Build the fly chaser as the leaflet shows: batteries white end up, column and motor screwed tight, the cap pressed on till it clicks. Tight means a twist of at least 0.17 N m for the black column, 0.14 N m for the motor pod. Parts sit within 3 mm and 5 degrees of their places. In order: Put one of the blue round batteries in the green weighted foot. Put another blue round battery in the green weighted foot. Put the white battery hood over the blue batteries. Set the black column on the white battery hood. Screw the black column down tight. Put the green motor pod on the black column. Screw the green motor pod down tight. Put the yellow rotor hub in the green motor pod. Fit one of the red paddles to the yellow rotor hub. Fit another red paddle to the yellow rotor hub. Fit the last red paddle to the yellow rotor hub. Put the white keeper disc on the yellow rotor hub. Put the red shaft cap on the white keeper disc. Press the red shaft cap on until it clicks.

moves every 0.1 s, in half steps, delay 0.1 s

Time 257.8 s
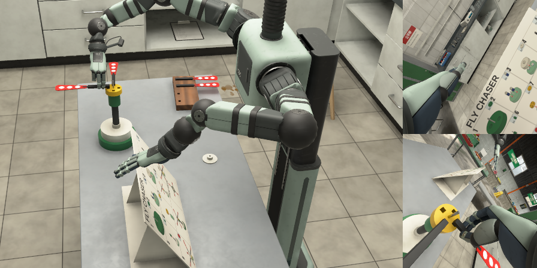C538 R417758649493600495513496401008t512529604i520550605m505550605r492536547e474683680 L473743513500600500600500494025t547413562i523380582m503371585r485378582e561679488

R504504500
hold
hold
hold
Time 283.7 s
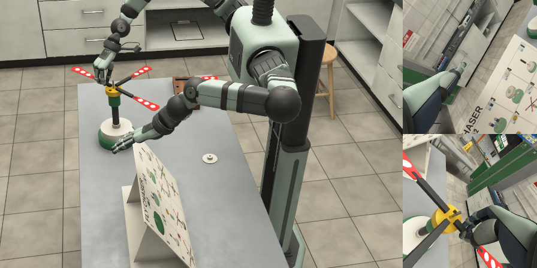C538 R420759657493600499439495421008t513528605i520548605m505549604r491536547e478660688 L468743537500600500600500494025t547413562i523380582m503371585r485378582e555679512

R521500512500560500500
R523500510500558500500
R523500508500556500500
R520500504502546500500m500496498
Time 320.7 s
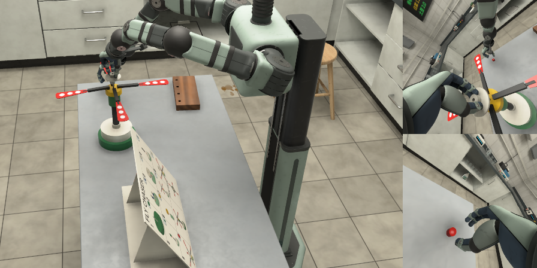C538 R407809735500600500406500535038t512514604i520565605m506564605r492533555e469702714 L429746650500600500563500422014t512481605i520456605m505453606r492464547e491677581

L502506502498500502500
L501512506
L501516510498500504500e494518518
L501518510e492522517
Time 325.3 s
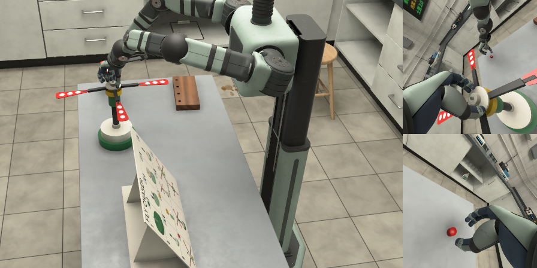C538 R408809735500600500406500535038t512514604i520565605m506564605r492533555e469702714 L428757652498600498563500422040t512490604i520439605m505435605r492466555e489684584

Lr500500498
Li500504499r500500498
R504498498 Lr500500498
L502496500r500500498
R506496499 L504492500
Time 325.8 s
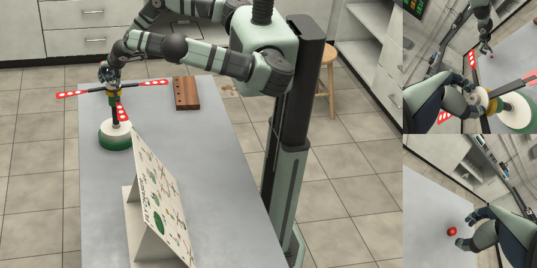C538 R408809735500600500406500535038t512514604i520565605m506564605r492533555e469702714 L428757652498600498563500422040t512490605i520439605m505436605r492466551e489684584

R506496499 L504482500r500500498
L504468500t501487498m500505499r500499498
R504498498 L505460494500498500500t499504501i500495501m500499501r500500505
L507454485t499506501
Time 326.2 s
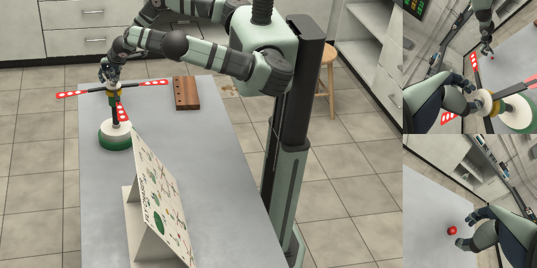C538 R408809735500600500406500535038t512514604i520565605m506564605r492533555e470702714 L428753653498600499563500422023t514477603i520443605m505440604r492466549e489682584

R504498496 L513460469500494500500
L519466451500490500500r500500503
L524478430500486500500t500501500e512480437
L530486410500482500500e517484419
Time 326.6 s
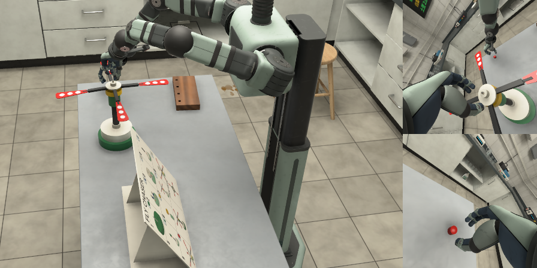C538 R409809735500600500406500535038t512514604i520565605m506564605r492533555e469702714 L431746645498600498567500426034t512484605i520438606m505437605r492466555e491675579

L535492399500480500500e524486412
L538496395500480500500
L538498393500478500500
L540498391500478498500
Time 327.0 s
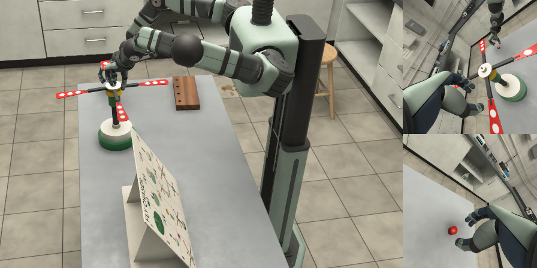C538 R409809734500600500406500535038t512514604i520565605m506564605r492533555e470702714 L437744627498600498576500435034t512484605i520438606m505437605r492467556e497672560

L540498391500478498500
L538498391500478500500
L538498391500478500500e555506421
L538498391500478500500e559512423
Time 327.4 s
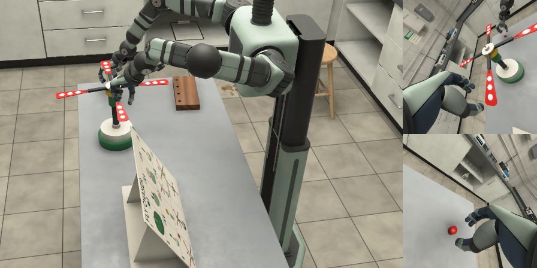C538 R409809735500600500406500535038t512514604i520565605m506564605r492533555e470702714 L445744602498600498586501450034t512484605i520438606m505437605r492467556e507669543

L538498391500478498500
L538498391500478498500
L538496391500478500500
L538498393500480500500
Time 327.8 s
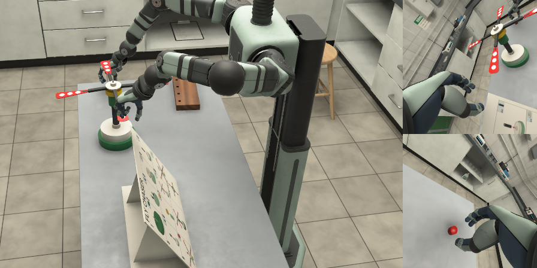C538 R409809734500600500406500535038t512514604i520565605m506564605r492533555e470702714 L453744580499600499593500464034t512484605i520438606m505437605r492467556e522671527

L538498393500478500500
L538498393500478498500e577536453
L538498393500478498500
L538498395500480500500
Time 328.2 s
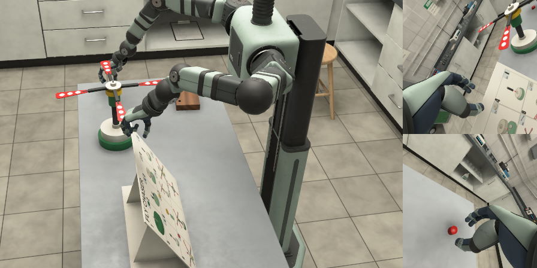C538 R409809734500600500406500535038t512514604i520565605m506564605r492533555e470702714 L460744560499600499597500477034t512484605i520438606m505437605r492467556e539677516

L535498407500482500500
L529498422500484500500
L521498442500488500500
L513498463500492500500
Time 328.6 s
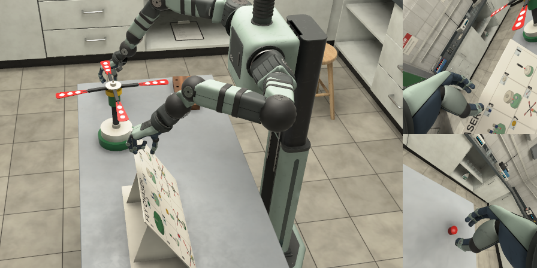C538 R409808734500600500406500535038t512514604i520565605m506564605r492533555e470702714 L467743539499600500600501491034t512484605i520438606m505437605r492467556e553685511

L508498481498494500500
hold
hold
hold
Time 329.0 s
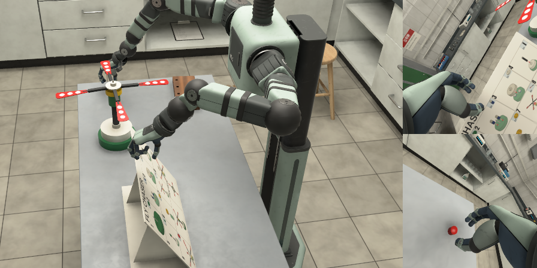C538 R409809734500600500406500535038t512514604i520565605m506564605r492533555e470702714 L468744535500600500600500495034t512484605i520438606m505437605r492467556e556688510

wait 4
R502498502 L502498502
hold
hold
hold
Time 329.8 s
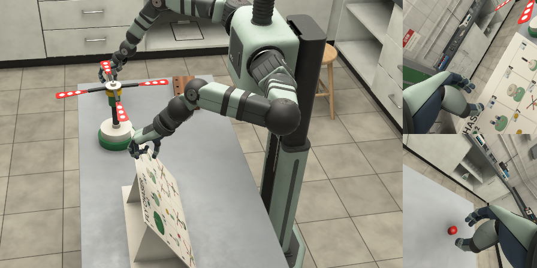C538 R409809735500600500406500535038t512514604i520565605m506564605r492533555e470702714 L468743536500600499600500495034t512484605i520438606m505437605r492467556e556687510

R502504500 L502500500
R500508500
R496516500
R494522499
R496526500
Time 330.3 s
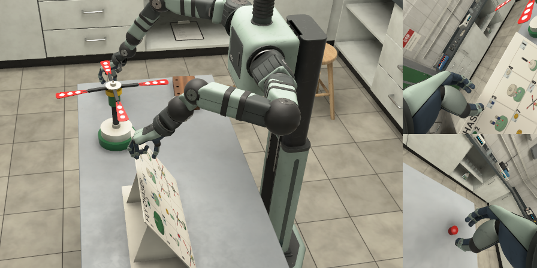C538 R408810735500600500406500535038t512514604i520565605m506564605r492533555e469704714 L468743536500600499600500495034t512484605i520438606m505437605r492467556e556687510

R498526500
R500524500
R502522500
R502514500
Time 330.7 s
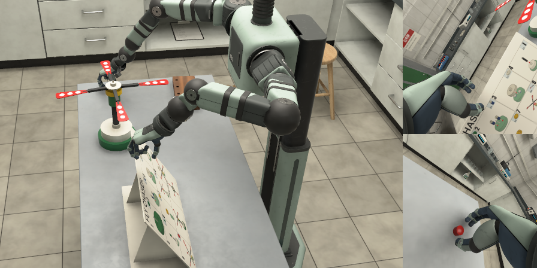C538 R407816734500600500406500535038t512514604i520565605m506564605r492533555e469711713 L468744536500600499600500495034t512484605i520438606m505437605r492467556e556687510

R502508500
hold
hold
hold
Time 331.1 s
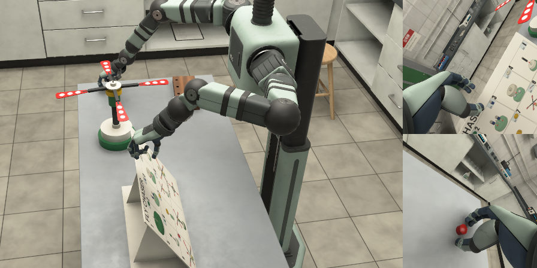C538 R407819734500600500406500535038t512514604i520565605m506564605r492533555e470714713 L468744536500600499600500495034t512484605i520438606m505437605r492467556e556687510

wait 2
Rt500504500i500496500m500496500
Rt500506500i500495500m500495500
Ri500495500m500495500
Rt500505500i500495500m500495500
Rt500504500i500495500m500495500
Rt500504500i500494500m500495500
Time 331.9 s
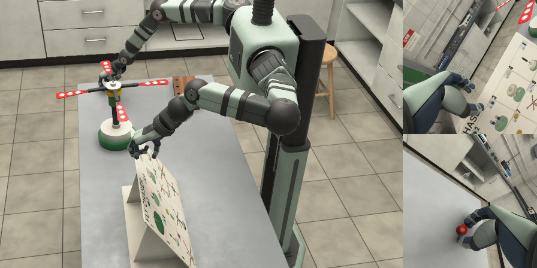C538 R407819734500600500406500535027t513520604i520559605m506559605r492533555e470714713 L468744536500600499600500495034t512484605i520438606m505437605r492467556e556687510

Rt500504500i500494500m500495500
Rt500504500i500494500m500495500
Rt500504500i500494500m500495500
Rt500499500i500499500m500495500
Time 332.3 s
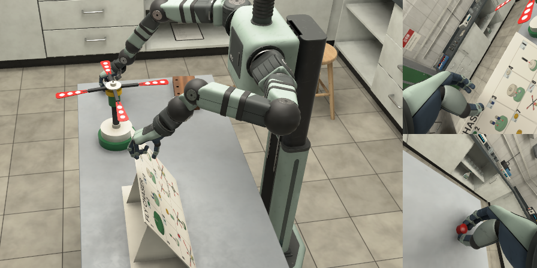C538 R407819734500600500406500535016t513524605i520553606m506552605r492533555e470714713 L468744536500600499600500495034t512484605i520438606m505437605r492467556e556687510

Rt500499500m500495500
Rm500495500
Rm500494500
Rt501504499i499497499m499499499
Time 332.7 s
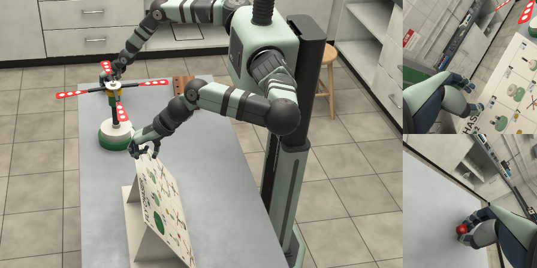C538 R407819734500600500406500535014t512523605i520552606m506547605r492533555e470714713 L468744536500600499600500495034t512484605i520438606m505437605r492467556e556687510

Rt501508498i499495498m499498498r500500499
Ri499496499m499500499r500500497
Ri500496499
R502494500t501505499
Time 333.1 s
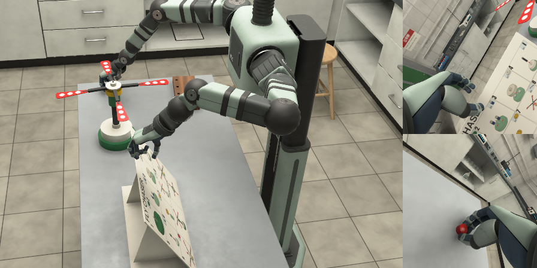C538 R407819734500600500406500535010t512525604i520552605m505544604r492534554e470714713 L468744536500600499600500495034t512484605i520438606m505437605r492467556e556687510

R502486500i499494499r500500498
R502480500
R504472498t501505499r500501498
R509466495500498500500i499494498m500499499
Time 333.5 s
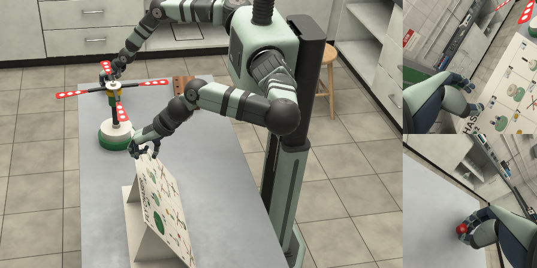C538 R407817734500600500406500535010t512525604i520552606m505544604r492534552e470711713 L468744536500600499600500495034t512484605i520438606m505437605r492467556e556687510

R519460488500496500500t501506499r500501498
R532456479500492500500
R547450468500488500500t502507499
R560446457500486500500r499501499
